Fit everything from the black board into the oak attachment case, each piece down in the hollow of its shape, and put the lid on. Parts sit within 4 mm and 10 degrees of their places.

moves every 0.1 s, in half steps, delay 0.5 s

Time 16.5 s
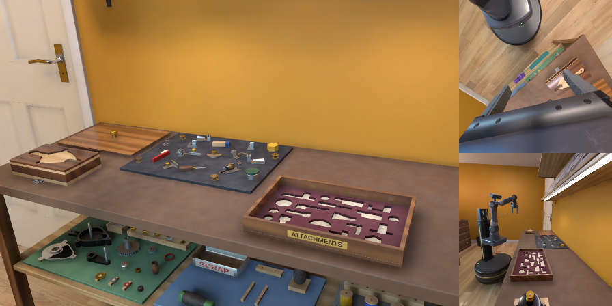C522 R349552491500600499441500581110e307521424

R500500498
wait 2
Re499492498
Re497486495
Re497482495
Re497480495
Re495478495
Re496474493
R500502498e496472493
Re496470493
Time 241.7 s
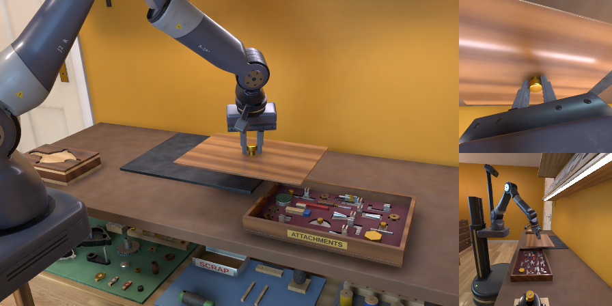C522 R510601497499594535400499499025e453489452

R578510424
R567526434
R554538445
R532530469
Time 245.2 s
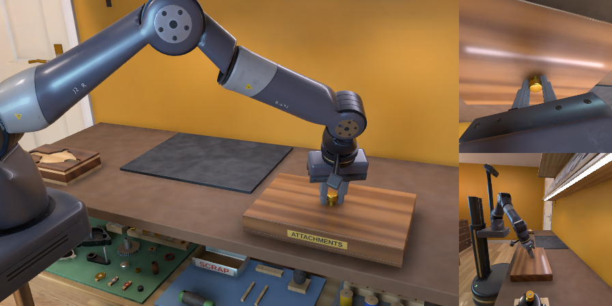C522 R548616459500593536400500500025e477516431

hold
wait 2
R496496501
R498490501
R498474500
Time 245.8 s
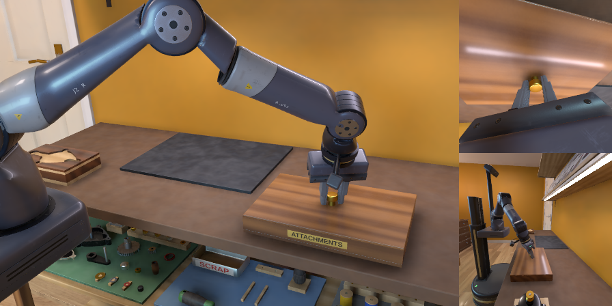C522 R548616459500594535400500500030e477516431

R498452500
R486430497
R467414492
R455412489
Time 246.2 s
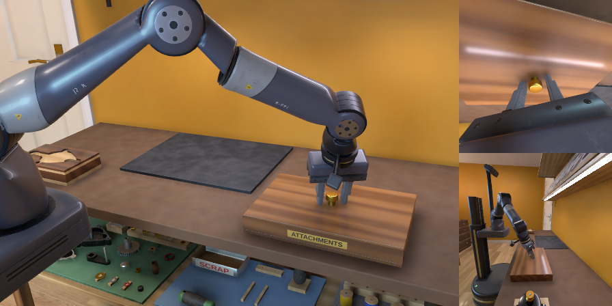C522 R548616459500594535400500500040e477516432

R459424492
R470446495
R483468496
R492486498
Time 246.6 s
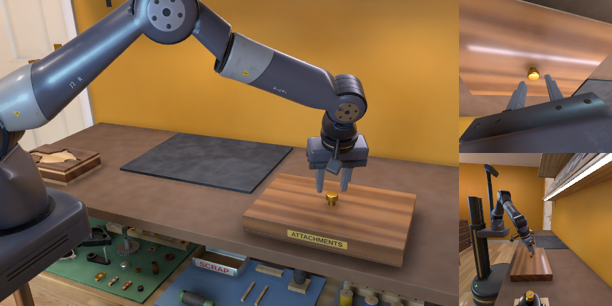C522 R547606459500594535400500500040e474510431

hold
hold
hold
hold
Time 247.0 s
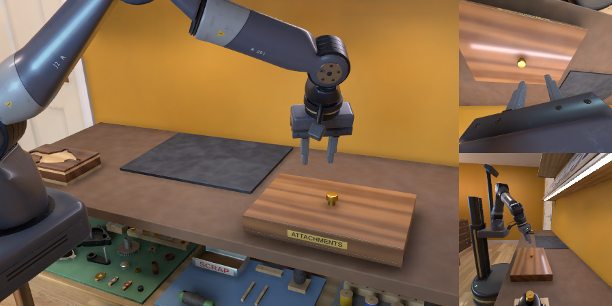C522 R539590457500594535400500500040e465495430

hold
R498500500
hold
hold
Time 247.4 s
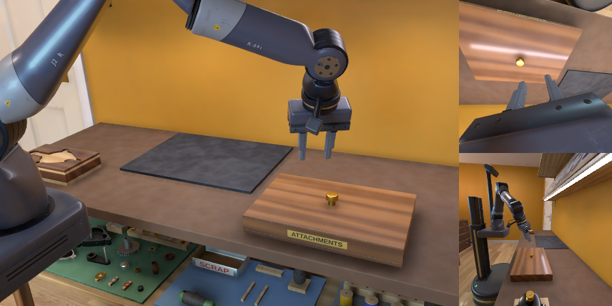C522 R538588457500594535400500500040e464494430

hold
hold
hold
hold
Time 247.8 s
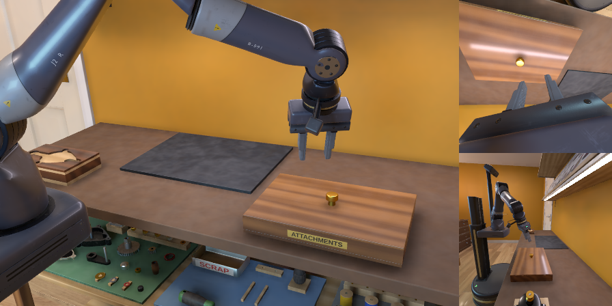C522 R538588457500594535400500500040e464494430

hold
hold
hold
hold
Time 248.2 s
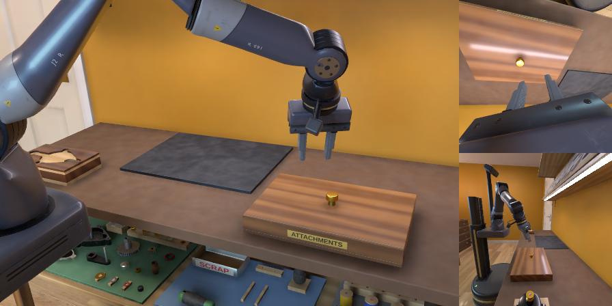C522 R538588457500594535400500500040e464494430

done
